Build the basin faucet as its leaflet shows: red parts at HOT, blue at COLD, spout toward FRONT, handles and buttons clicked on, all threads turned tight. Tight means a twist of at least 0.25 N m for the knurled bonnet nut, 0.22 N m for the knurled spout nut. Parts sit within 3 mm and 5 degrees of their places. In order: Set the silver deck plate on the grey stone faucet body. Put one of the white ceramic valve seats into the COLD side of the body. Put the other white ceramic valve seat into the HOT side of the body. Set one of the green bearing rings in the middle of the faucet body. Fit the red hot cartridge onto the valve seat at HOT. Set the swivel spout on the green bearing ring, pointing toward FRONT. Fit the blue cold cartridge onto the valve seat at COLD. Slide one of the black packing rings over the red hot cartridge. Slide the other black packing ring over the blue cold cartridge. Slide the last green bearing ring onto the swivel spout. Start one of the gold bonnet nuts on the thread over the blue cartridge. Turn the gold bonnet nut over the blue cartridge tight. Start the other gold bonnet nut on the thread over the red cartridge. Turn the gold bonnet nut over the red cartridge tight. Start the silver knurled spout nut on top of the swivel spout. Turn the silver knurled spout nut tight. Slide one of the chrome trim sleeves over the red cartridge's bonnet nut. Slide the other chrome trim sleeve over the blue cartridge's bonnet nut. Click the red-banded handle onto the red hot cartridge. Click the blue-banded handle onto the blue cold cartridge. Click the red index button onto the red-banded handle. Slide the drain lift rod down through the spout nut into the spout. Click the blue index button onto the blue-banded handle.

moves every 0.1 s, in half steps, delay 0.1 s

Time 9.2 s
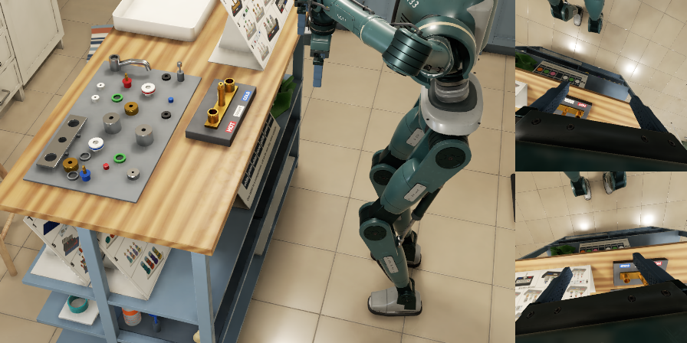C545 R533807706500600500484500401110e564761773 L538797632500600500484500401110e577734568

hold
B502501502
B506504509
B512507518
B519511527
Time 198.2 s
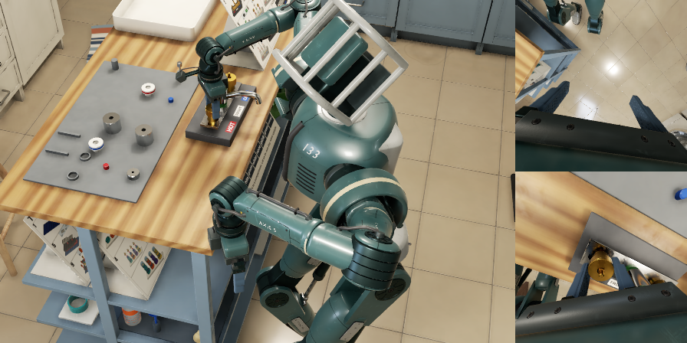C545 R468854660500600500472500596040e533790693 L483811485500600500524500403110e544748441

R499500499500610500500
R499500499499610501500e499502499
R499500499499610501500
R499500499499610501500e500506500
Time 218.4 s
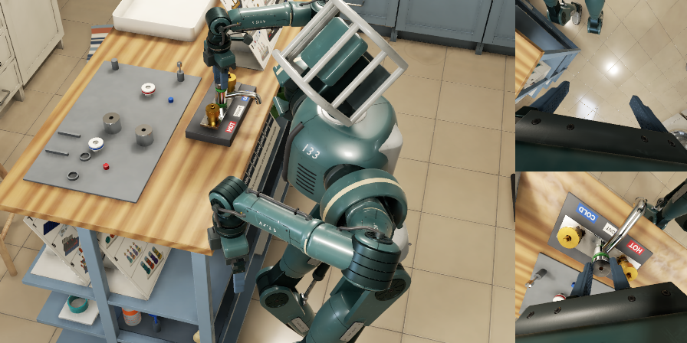C545 R473842678501600501548500412031e546791691 L483811485500600500524500403110e544749441

R499502499500444500500
R500500500500412500500e501504501
R500500500500398500500
R500500500501396501500
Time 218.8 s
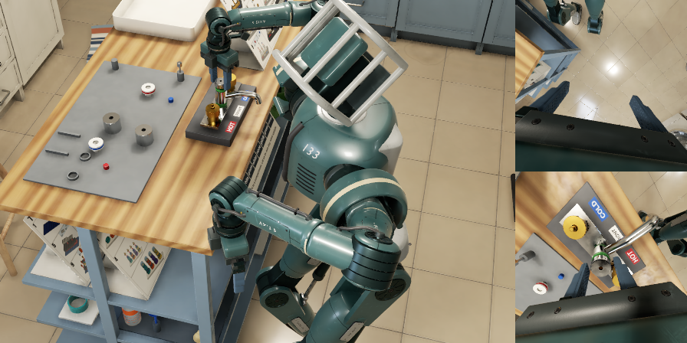C545 R473842677500600500579500438044e546791691 L483811485500600500524500403110e544749441

R500500500501396501500e500504500
R500500500500394500500
R500500500501394499500
R500500500501394499500e497502503
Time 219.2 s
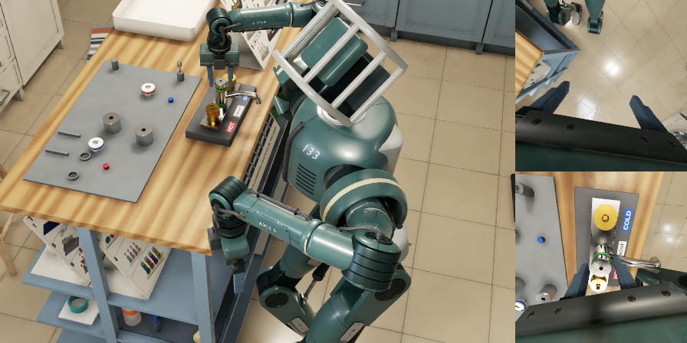C545 R473842678500600500599500511044e546792691 L483811485500600500524500403110e544749441

R500500500500396500500
R500500500500396500500e500502500
R500500500500394500500
R500500500500396500500e499502501
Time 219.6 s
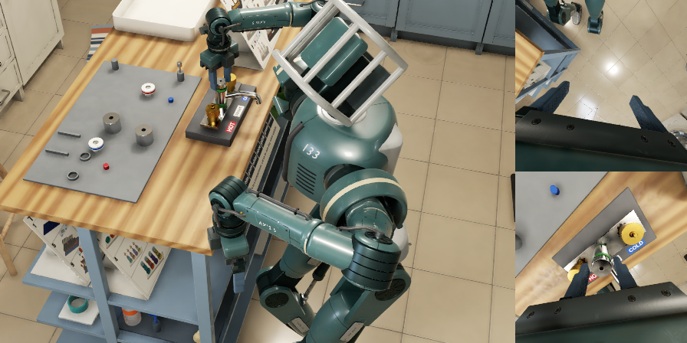C545 R473842678500600500562500578044e546792691 L483811485500600500524500403110e544749441

R500500500500396500500
R500500500500396500500e499504501
R500500500500394500500
R500500500500394500500e499504501
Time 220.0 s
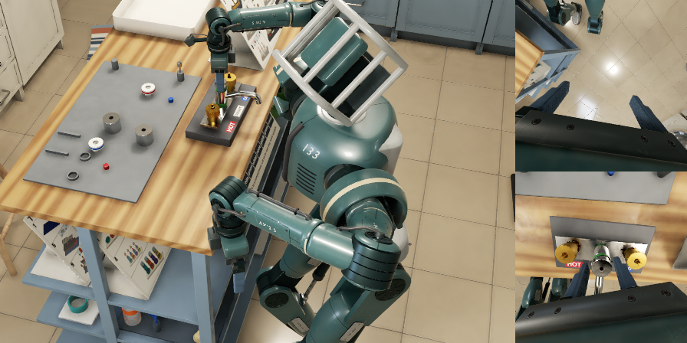C545 R473842677500600500489500599044e546792691 L483811485500600500524500403110e544749441

R501500501501396501500
R500500500501396501500e501502501
R500500500501396499500
R500500500501396499500e496502502
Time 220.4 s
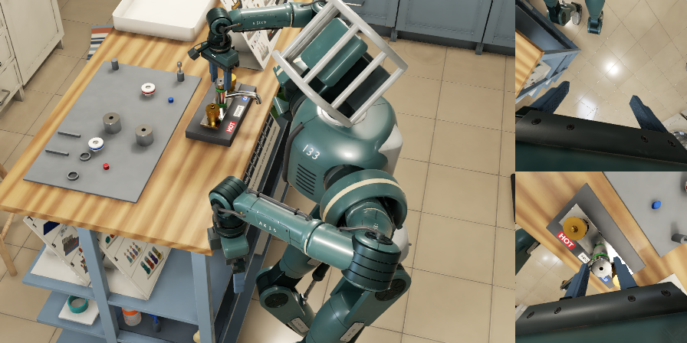C545 R473842678499600501422499563044e546792691 L483811485500600500524500403110e544749441

R500500500500394500500
R500500500500396500500e500506500 Le499500499
R500500500501396499500
R500500500501396499500e500502500
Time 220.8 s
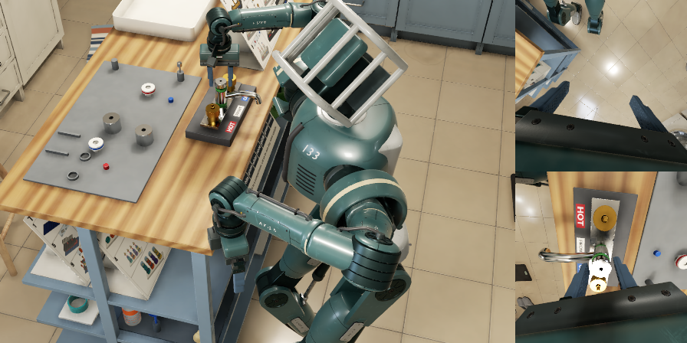C545 R473842678500600501401500490044e546793691 L483811485500600500524500403110e544749441

R500500500500396500500
R500500500500396500500e499504499
R500500500501396499500
R500500500501398499500
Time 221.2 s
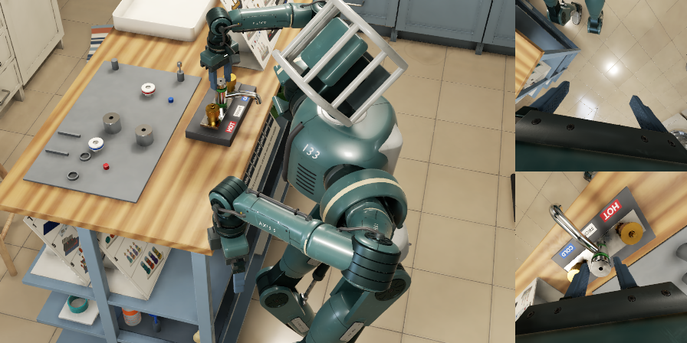C545 R473842678499600501437500423044e546793691 L483811485500600500524500403110e544749441

R500500500500414500500e499502499
R500500500500440500482
hold
R500500500500504500500
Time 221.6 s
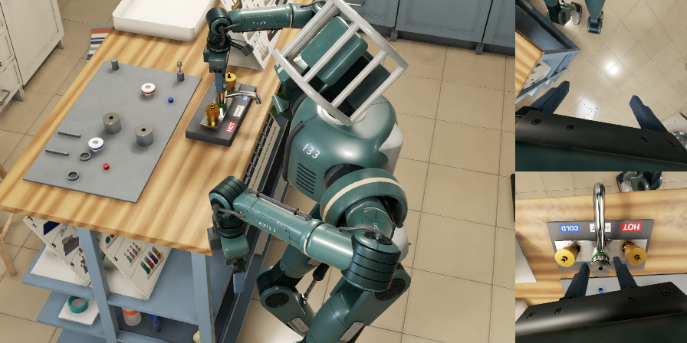C545 R473842678500600500494500400044e546793691 L483811485500600500524500403110e544749441

R500500500500550500500
R500500500500590500500e497504500
R499500499499606501500
R499500499499608501492
